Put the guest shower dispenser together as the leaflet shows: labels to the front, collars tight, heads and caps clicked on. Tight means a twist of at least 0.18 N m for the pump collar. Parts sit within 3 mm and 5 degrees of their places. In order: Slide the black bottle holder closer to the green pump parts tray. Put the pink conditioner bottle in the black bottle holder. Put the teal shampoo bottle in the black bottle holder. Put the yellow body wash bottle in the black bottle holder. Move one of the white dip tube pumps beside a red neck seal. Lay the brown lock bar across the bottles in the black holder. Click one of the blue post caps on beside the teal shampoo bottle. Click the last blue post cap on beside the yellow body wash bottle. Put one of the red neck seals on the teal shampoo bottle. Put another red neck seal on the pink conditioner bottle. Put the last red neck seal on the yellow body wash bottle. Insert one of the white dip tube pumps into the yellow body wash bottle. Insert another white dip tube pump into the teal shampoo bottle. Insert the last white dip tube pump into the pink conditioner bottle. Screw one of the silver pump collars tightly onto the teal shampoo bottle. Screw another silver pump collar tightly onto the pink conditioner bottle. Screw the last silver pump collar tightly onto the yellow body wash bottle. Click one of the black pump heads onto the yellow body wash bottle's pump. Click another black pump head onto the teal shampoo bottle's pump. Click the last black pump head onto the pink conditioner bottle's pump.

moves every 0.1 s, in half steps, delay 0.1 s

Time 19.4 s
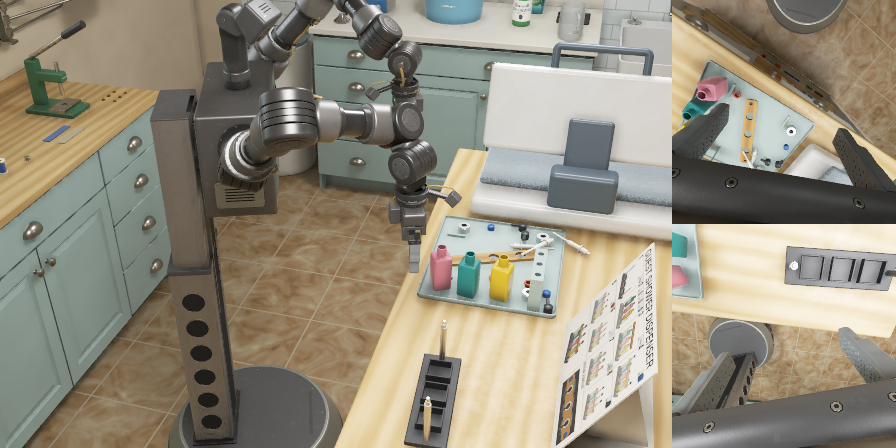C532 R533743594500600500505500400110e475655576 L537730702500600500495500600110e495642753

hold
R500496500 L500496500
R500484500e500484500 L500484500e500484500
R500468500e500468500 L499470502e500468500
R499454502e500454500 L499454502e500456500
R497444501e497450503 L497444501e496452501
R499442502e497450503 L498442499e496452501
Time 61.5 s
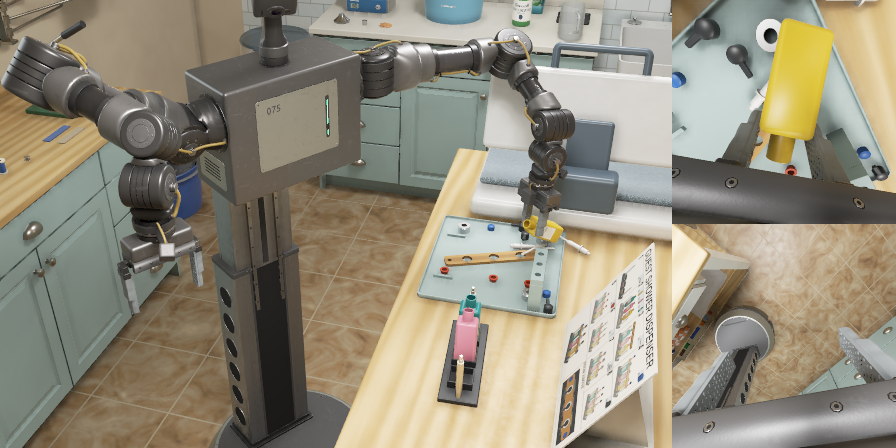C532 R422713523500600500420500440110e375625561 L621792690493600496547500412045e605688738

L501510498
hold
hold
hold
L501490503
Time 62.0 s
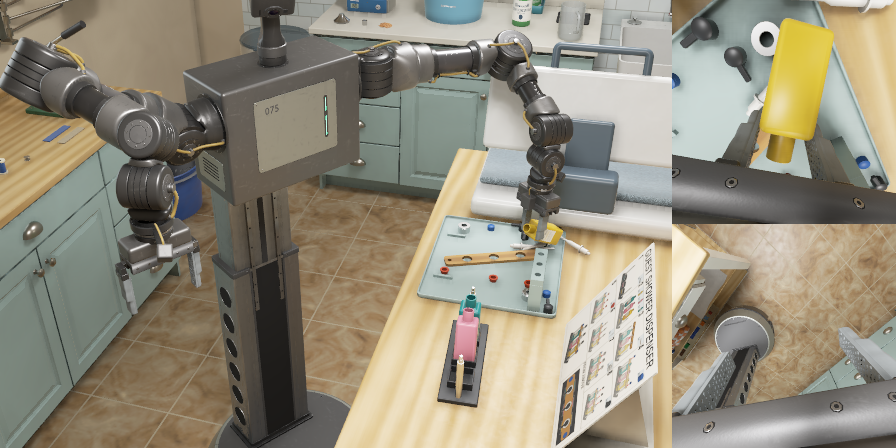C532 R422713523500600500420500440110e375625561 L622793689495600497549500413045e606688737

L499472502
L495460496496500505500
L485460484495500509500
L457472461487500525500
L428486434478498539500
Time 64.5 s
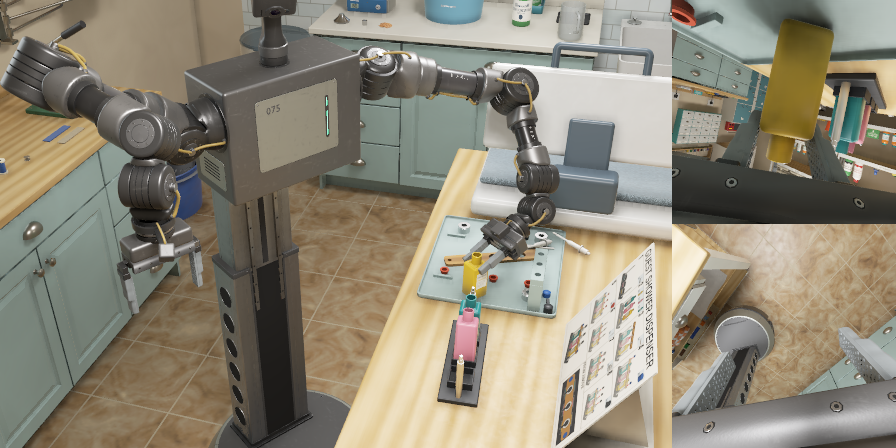C532 R422713523500600500420500440110e375625561 L576788646423542451554500416045e607707722

hold
hold
hold
L500500500
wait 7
L500500500500500500516
hold
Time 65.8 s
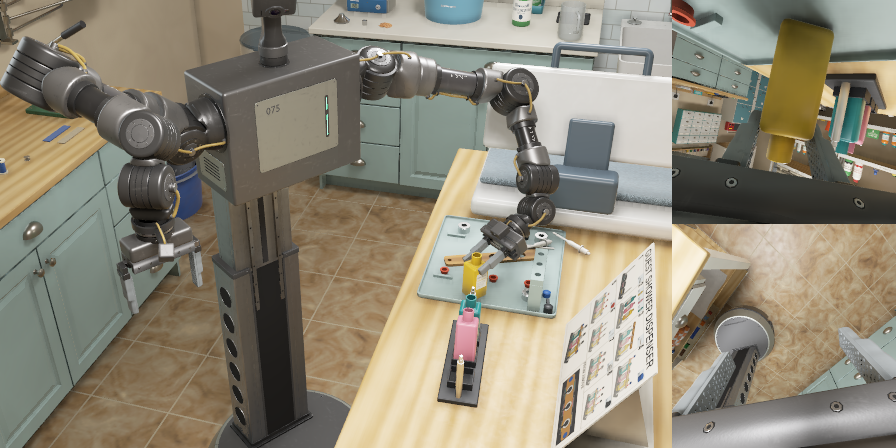C532 R422713523500600500420500440110e375625561 L576788646424542451554500416045e607707722

hold
hold
hold
hold
L500500500501500496500
L500498500510500484500
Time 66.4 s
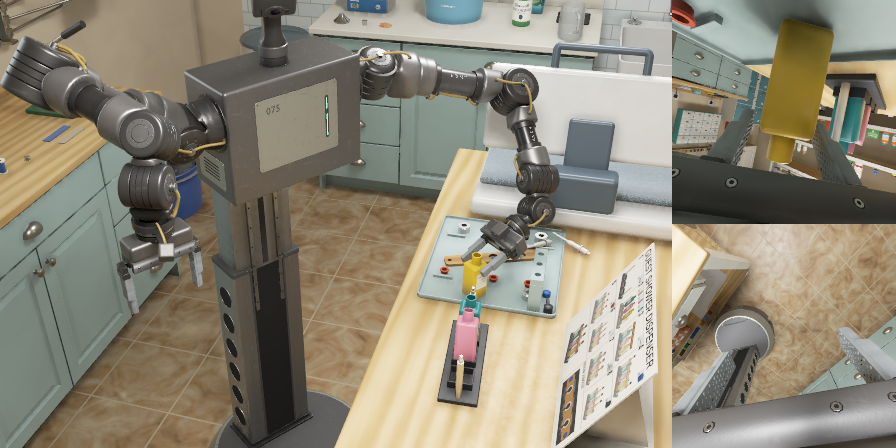C532 R422713523500600500420500440110e375625561 L576789646424544451554500416061e607707722

L500496500520500469500
L500490500534500448500
L501484503543500435500
L505478504547500428500
L508476507550502427500
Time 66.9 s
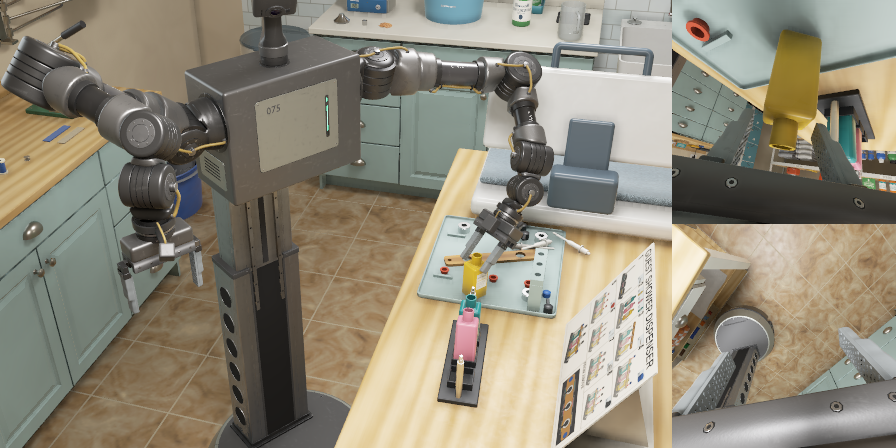C532 R422712523500600500420500440110e375625561 L576786647452582469554500416061e609695722

L511476506547502428500e519456388
L512478502543502433500e515458359
L510492502530500451500e503474374
L506508500519500471500e497494409
L503522503512500485500e497508448
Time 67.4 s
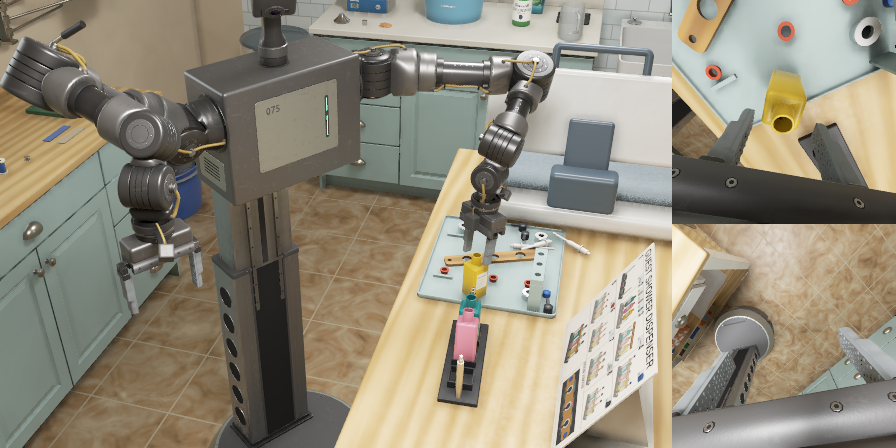C532 R422713522500600500420500440110e375625561 L578783647497600498554500416061e612688696

L501526504505500491500e497512467
L501532504
L499536502501500498500
L500538500
L498534499502500501473
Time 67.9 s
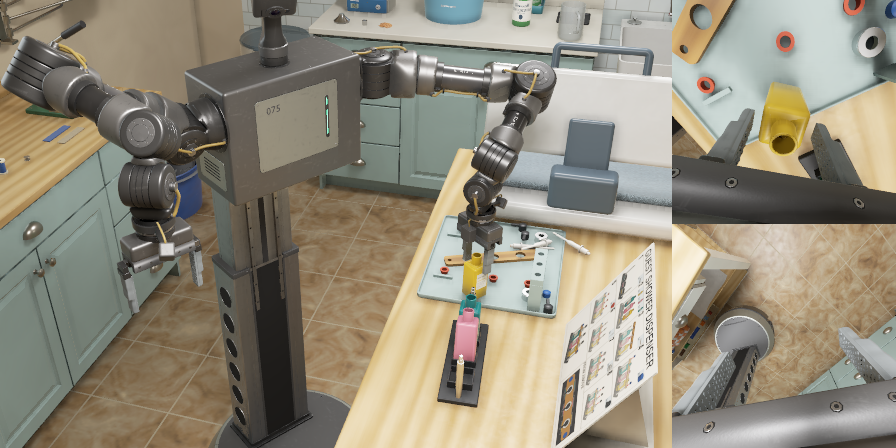C532 R422712523500600500420500440110e375625561 L579791648500600500554500416061e611693691

L501522498500500500500
hold
hold
L499500502
hold
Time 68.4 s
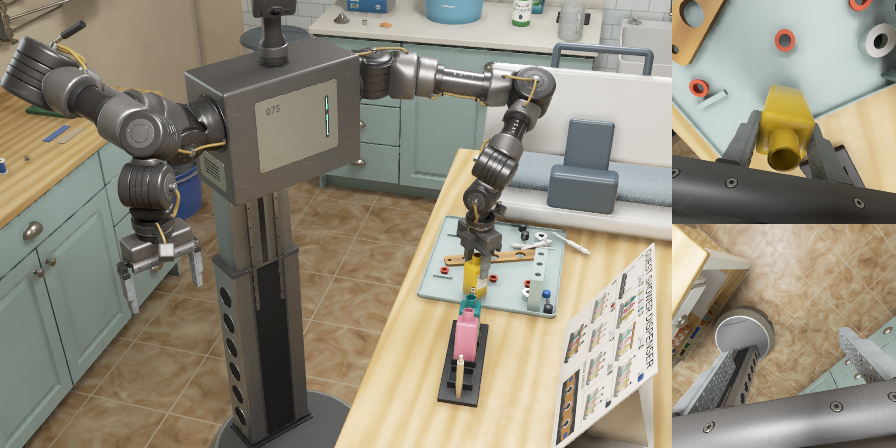C532 R422713523500600500420500440110e375625561 L579793648500600500554500416045e611695690

hold
hold
hold
L501482498500502500500
L500464494500510500500
L498440476500530500500
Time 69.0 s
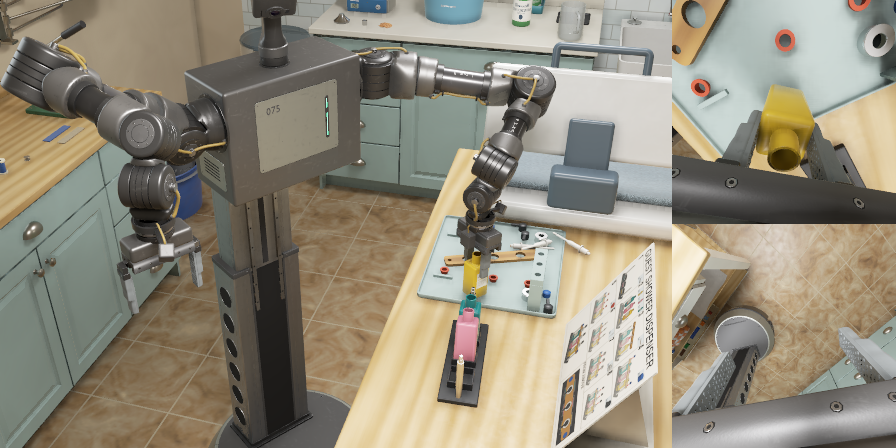C532 R422713523500600500420500440110e375625561 L579790648500600499552500414045e611693691

L495426460500552500500
L496412446500568500500e494434457
L496408439502578501500e490424450
L497410433502582501500e484414443
L495420430500582500500e477422441
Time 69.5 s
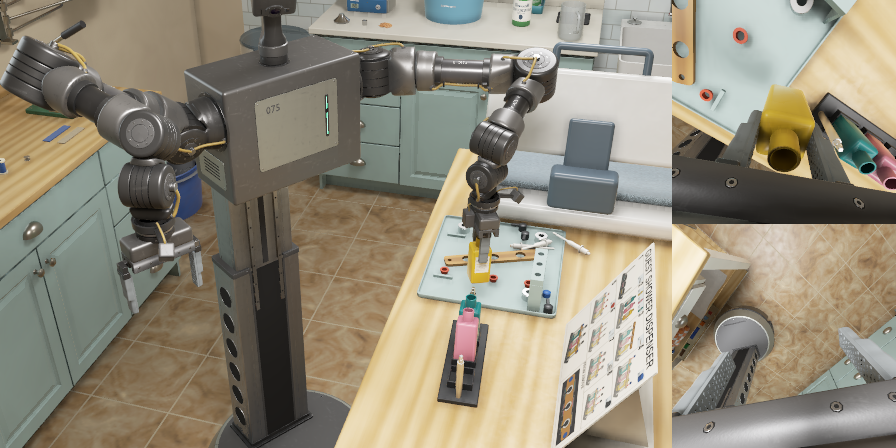C532 R422713523500600500420500440110e375625561 L578768633499600500489500401045e609676680

L497436420500582500500e476440438
L495454413500582500500e470460430
L495474401500582500500e465476419
L496490392498582499500e459484413
L496500388500582500500
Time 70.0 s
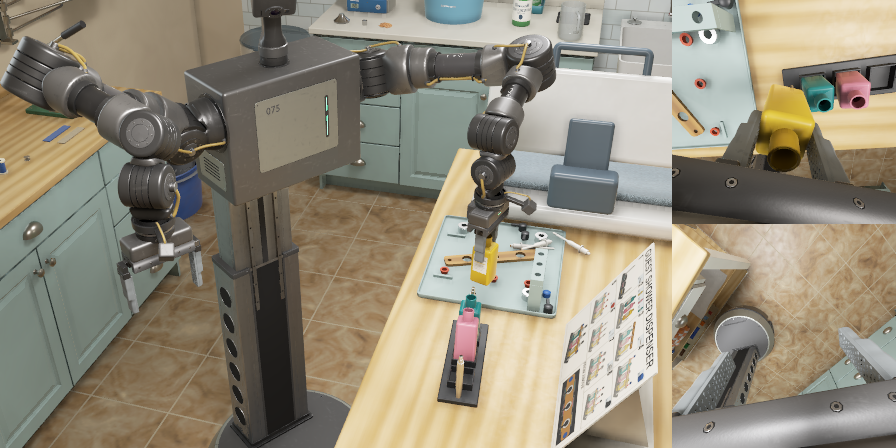C532 R422712523500600500420500440110e375625561 L577759609499600501427500432045e601666662

L495502385500584500500
L492504387498582499500
L493504385498582499500
L494506387498582499500
L496506392498578499500
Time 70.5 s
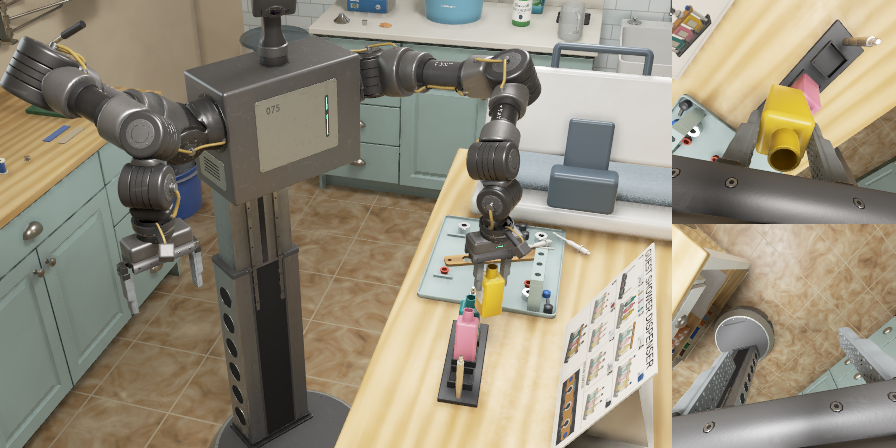C532 R422713523500600500420500440110e375625561 L575760581500600501400500496045e585666638

L496504416498562499500
L497502444498542499500
L499502468498524499500
L502500484500514500500
L502500494
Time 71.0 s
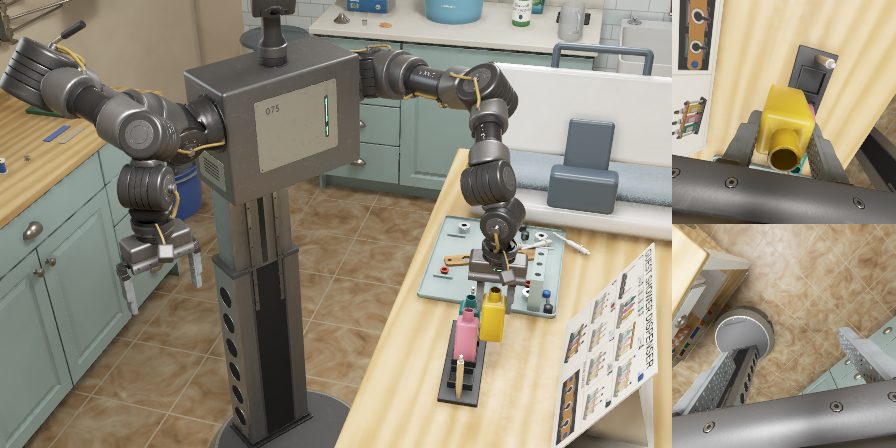C532 R422713523500600500420500440110e375625561 L574761569500600501403500524045e572668627

L501500498500502500500
L500500500
hold
hold
L489520502
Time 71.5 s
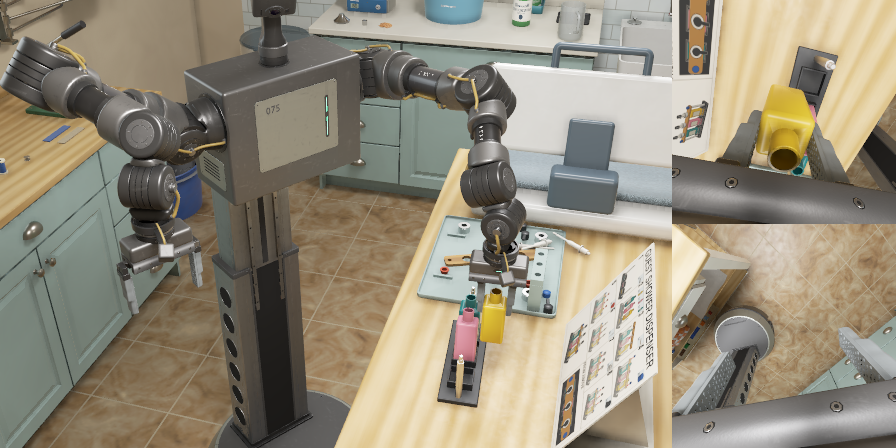C532 R422713523500600500420500440110e375625561 L574761569500600501403500525045e572668627

L476542502
L463564502
L460570500
L456574499
L458570500
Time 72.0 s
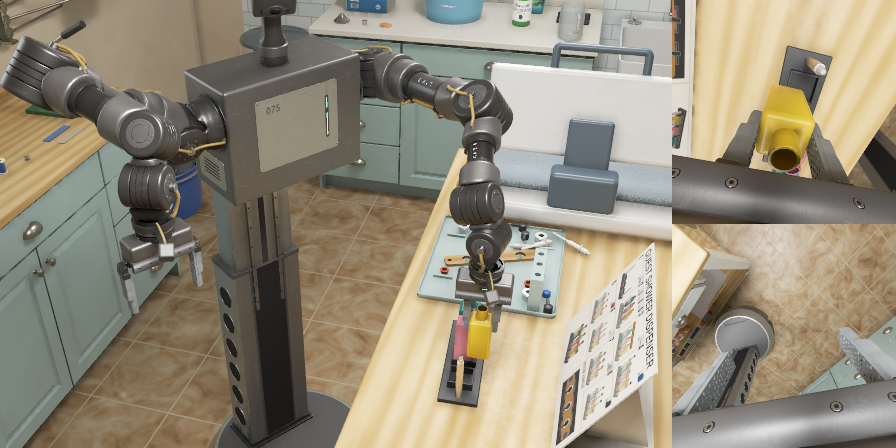C532 R422713523500600500420500440110e375625561 L566776569500600501403500525045e570678624

L464566500
L472564501
L485556501
L495548502
L500528500
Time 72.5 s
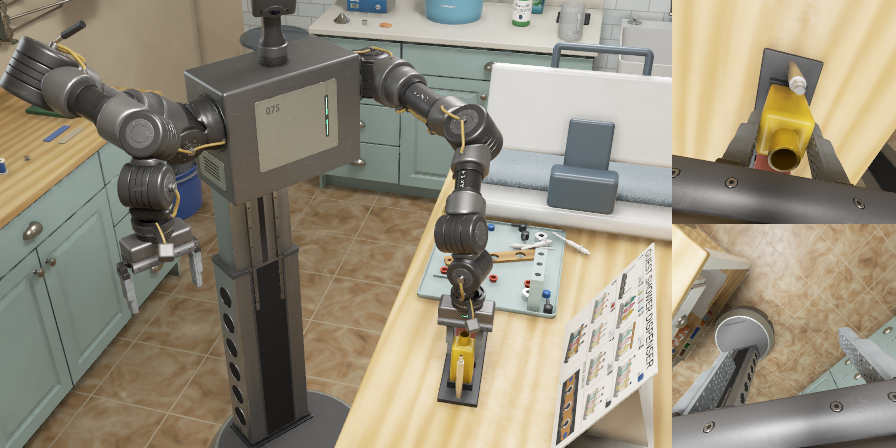C532 R422713523500600500420500440110e375625561 L560791569500600501403500525045e566689621

hold
hold
hold
hold
L502502501500500500515
L500502500500500500509
